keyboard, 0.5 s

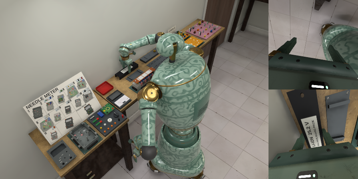R -144 1154 1367, 0 100 0, 71 0 -71, 58. L -51 1486 757, 0 100 0, 70 0 72, 110. Base. Camera 1983, -5 71 70, 100 7 0

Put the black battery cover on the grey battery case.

R> d30 r88 s28 x4
